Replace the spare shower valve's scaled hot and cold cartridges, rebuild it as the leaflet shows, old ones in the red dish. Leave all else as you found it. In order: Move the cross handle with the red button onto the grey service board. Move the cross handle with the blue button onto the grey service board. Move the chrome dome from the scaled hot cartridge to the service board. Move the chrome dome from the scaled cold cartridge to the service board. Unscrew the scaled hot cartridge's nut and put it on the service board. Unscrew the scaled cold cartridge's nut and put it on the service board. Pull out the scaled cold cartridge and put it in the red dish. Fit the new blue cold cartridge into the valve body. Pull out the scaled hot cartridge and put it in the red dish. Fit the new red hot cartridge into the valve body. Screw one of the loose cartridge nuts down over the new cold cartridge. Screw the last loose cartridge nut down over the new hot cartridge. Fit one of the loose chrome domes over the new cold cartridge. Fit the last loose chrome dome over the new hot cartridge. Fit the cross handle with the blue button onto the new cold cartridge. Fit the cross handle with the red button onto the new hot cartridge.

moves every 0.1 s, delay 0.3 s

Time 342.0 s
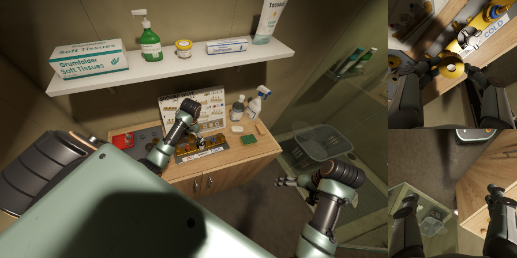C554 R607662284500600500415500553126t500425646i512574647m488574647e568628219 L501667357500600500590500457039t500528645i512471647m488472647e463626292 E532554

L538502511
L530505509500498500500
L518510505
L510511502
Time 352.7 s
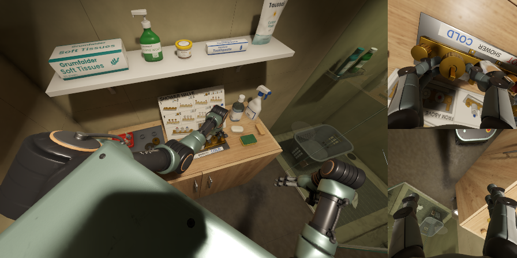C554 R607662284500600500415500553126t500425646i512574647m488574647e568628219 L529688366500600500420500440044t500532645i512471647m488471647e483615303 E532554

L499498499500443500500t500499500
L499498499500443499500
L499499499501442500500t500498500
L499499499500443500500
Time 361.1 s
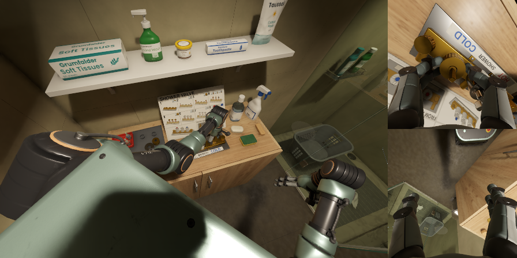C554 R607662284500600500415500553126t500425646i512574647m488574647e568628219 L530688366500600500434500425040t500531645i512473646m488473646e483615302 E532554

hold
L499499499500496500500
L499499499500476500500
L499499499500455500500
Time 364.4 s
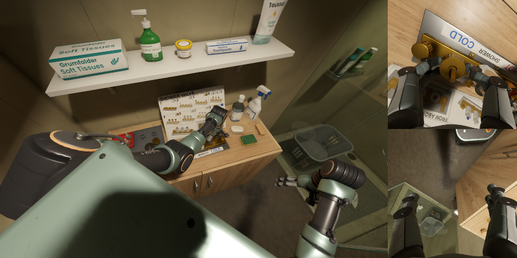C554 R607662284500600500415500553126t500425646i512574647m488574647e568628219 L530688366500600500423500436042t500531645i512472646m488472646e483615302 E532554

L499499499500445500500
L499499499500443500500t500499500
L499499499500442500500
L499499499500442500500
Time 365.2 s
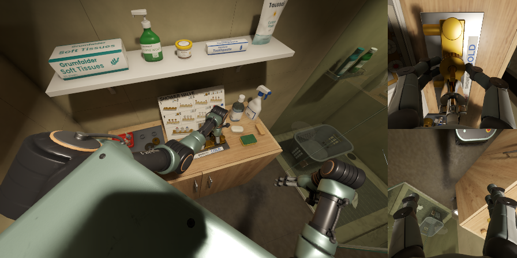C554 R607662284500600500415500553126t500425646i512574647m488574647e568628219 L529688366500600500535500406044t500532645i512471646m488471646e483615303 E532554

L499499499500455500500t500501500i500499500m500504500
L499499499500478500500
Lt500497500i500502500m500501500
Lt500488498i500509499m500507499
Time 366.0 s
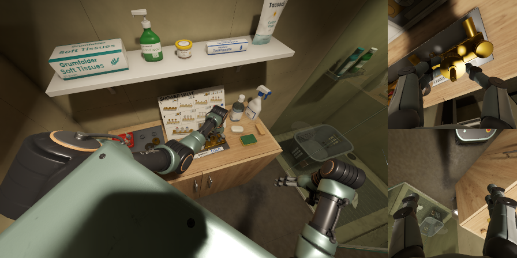C554 R607662284500600500415500553126t500425646i512574647m488574647e568628219 L529688366500600500597500474040t500530645i512472646m488474646e483615303 E532554

L499499500500551500500
L499499499500557499500
L499499499500558499500
L499499499501558500500
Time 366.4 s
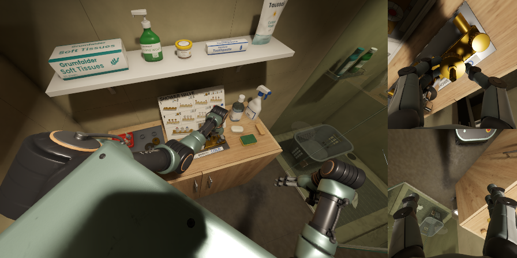C554 R607662284500600500415500553126t500425646i512574647m488574647e568628219 L530688366500600500583500444039t500529645i512473646m488474646e483615303 E532554

L499499499501558500500
L499499499500558500500
L499499499500557500500t500485496i500512497m500512497
L499499499500557500500t500496499i500504499m500504499
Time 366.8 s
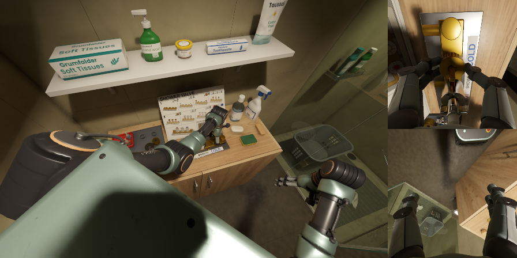C554 R607662284500600500415500553126t500425646i512574647m488574647e568628219 L529688366500600500512500401039t500529645i512473646m488474646e483615302 E532554

L499499499500553500500t500501500i500499500m500499500
L499499499500534500500t500502500i500498500m500498500
L499499499500509500500
L499499499500478500500
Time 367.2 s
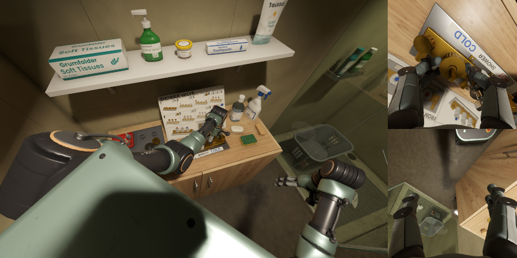C554 R607662284500600500415500553126t500425646i512574647m488574647e568628219 L529688366500600500434500425040t500530645i512472646m488473646e483615302 E532554

L500499499500455500500
L500499499500445500500
L499499499500442500500
L499498499500443500500
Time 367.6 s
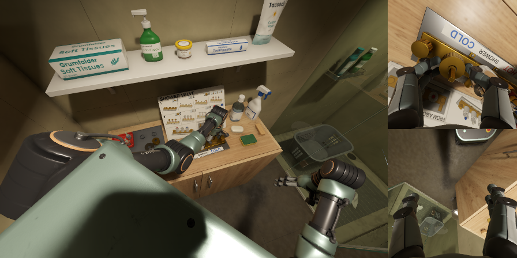C554 R607662284500600500415500553126t500425646i512574647m488574647e568628219 L529688366500600500436500423044t500532645i512470646m488471646e483615303 E532554

L499498499500442500500
L499499499500443500500
L499499499500443500500
L499499499500444500500
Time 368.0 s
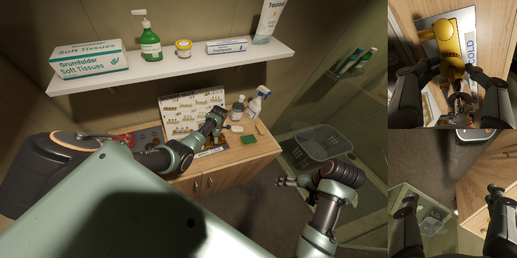C554 R607662284500600500415500553126t500425646i512574647m488574647e568628219 L529688366500600500516500401044t500532645i512470646m488471646e483615303 E532554

L499499500500444500500
L499499500500456500500t500501500i500504500m500504500
L500499499501478500500m500499500
Li500504500m500499500
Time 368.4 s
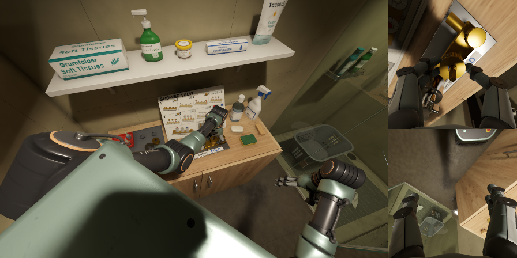C554 R607662284500600500415500553126t500425646i512574647m488574647e568628219 L529688366500600500585500447044t500532645i512470646m488471646e483615303 E532554

Lt500496500i500502500m500503500
Lt500487498i500508498m500510498
L499499499t500480495i500514496m500516496
L499499499500513500500t500479493i500517495m500517495
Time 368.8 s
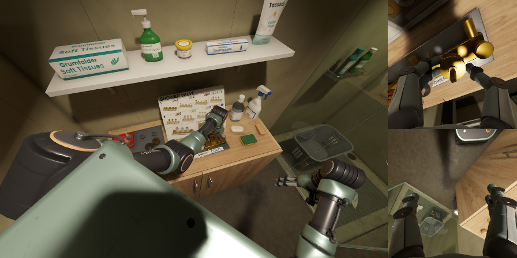C554 R607662284500600500415500553126t500425646i512574647m488574647e568628219 L530688366500600500597500474044t500533645i512472646m488471646e483615302 E532554

L499499499500535500500t500479493i500518495m500518495
L499499499500551500500
L499498499500558500500
L499498499500557500500
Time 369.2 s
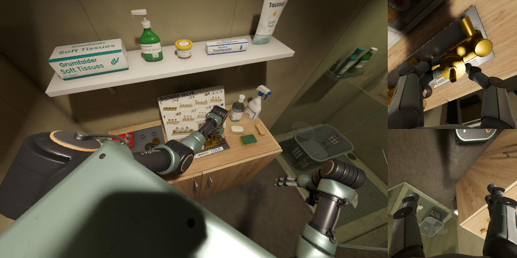C554 R607662284500600500415500553126t500425646i512574647m488574647e568628219 L530689366500600500592500461039t500530645i512473646m488474646e483615302 E532554

L499499499500558500500
L499499499500558500500
L499498499500558500500
L499498499500557500500
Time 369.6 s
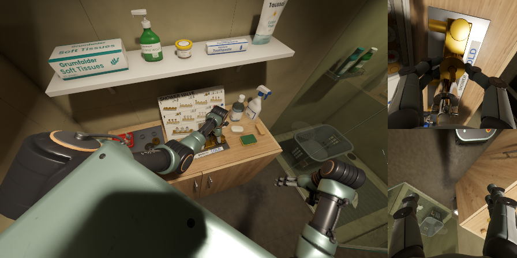C554 R607662284500600500415500553126t500425646i512574647m488574647e568628219 L530689366500600500533500406039t500530645i512473646m488474646e483615302 E532554

L499499499500557500500
L499499499500554500500
L499498499500534500500
hold
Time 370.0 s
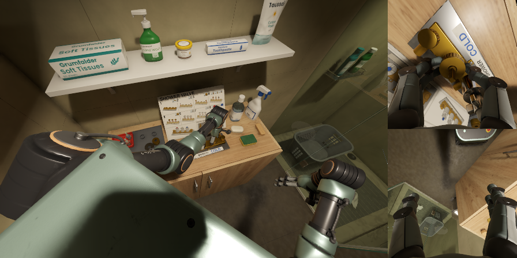C554 R607662284500600500415500553126t500425646i512574647m488574647e568628219 L530689366500600500450500413039t500530645i512473646m488474646e483615302 E532554

hold
L499498499500500500500
Lt500484496i500513497m500513497
Lt500495499i500505499m500505499
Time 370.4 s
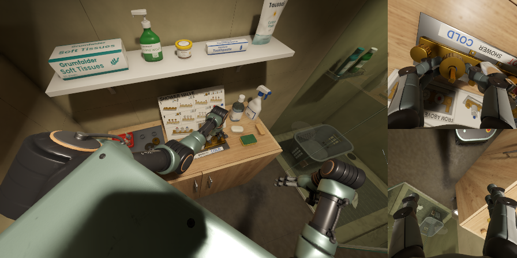C554 R607662284500600500415500553126t500425646i512574647m488574647e568628219 L530689366500600500420500440040t500530645i512473646m488473647e483615302 E532554

Lt500501500i500499500m500499500
Lt500502500i500498500m500498500
L499499499
hold
L499499499500496500500
L499499499500477500500
L499499499500455500500
L499499499500444500500
L499499499500443500500t500499500
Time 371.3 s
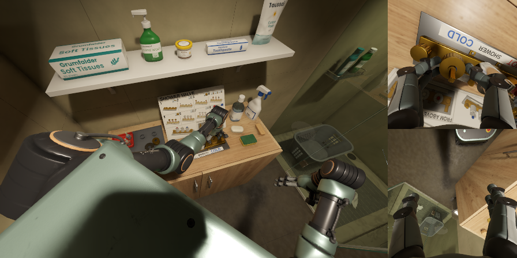C554 R607662284500600500415500553126t500425646i512574647m488574647e568628219 L530689366500600500424500435044t500532645i512471646m488471647e483615303 E532554

L499499499500442499500
L499498499500442499500
L499499499500443500500
L499499499500443500500
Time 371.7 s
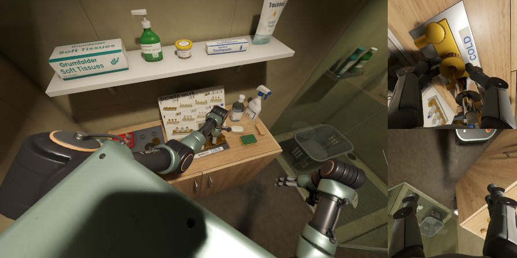C554 R607662284500600500415500553126t500425646i512574647m488574647e568628219 L530689366500600500494500400044t500532645i512471646m488471647e483615303 E532554

L500499499500443500500t500499500
L499499499500444500500
L499499499500455500500t500501500i500505500
L499499499500478500500t500501500
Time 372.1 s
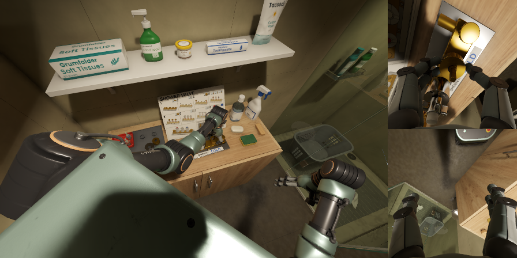C554 R607662284500600500415500553126t500425646i512574647m488574647e568628219 L530689366500600500578500438044t500532645i512471646m488471647e483615303 E532554

Lt500499500i500499500
Lt500491499i500505499m500507499
L499499499500500500500t500482496i500511497m500513497
Lt500478493i500517495m500517495
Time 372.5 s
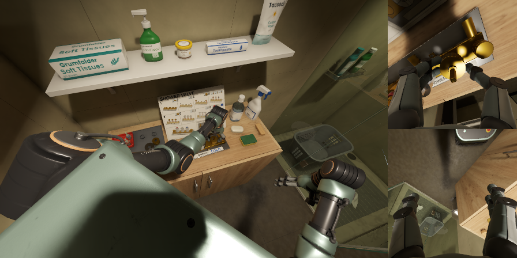C554 R607662284500600500415500553126t500425646i512574647m488574647e568628219 L530689366500600500597500474044t500533645i512473647m488471647e483615302 E532554

L499499499500513500500
L499499499500536500500t500478493i500517495m500518495
L499498499500551500500
L499498499500556500500
L499499499500557500500
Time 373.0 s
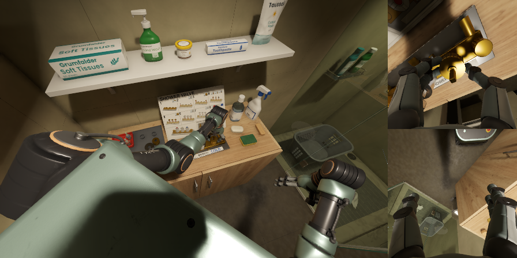C554 R607662284500600500415500553126t500425646i512574647m488574647e568628219 L530689366500600500592500460039t500529645i512473646m488473646e483615303 E532554

L499499499500558500500
L499498499500557499500
L499499499500558499500
L499499499501557500500
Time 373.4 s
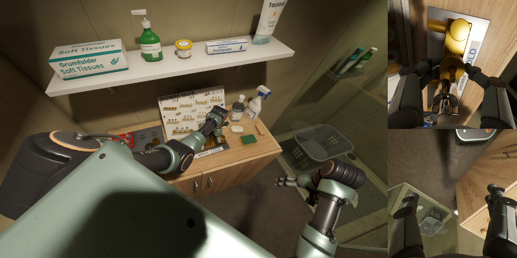C554 R607662284500600500415500553126t500425646i512574647m488574647e568628219 L530689366500600500533500406039t500529645i512473646m488473646e483615303 E532554

L499498499501558500500
L499499499500553500500
L499499500500534500500
L499498499500513500500
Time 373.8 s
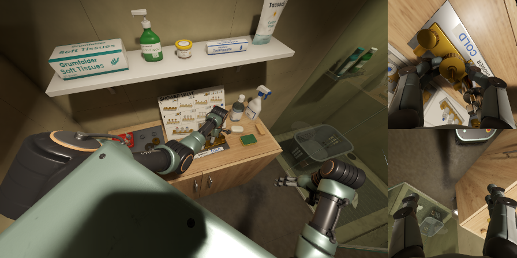C554 R607662284500600500415500553126t500425646i512574647m488574647e568628219 L530689366500600500442500419039t500529645i512473646m488473646e483615302 E532554

hold
hold
hold
hold
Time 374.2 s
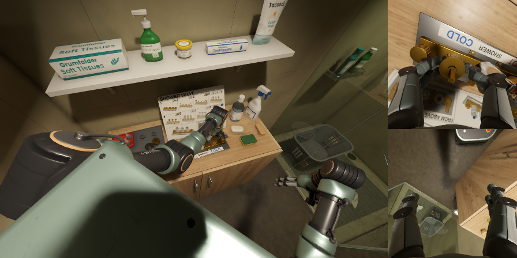C554 R607662284500600500415500553126t500425646i512574647m488574647e568628219 L530689366500600500420500440039t500529645i512473646m488473646e483615302 E532554

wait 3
Lt500489497i500509498m500509498
Lt500499500i500501500m500501500
Lt500501500i500499500m500499500
Lt500502500i500498500m500498500
hold
hold
L499499499500487500500
L499499499500465500500
L499499499500449500500t500499500
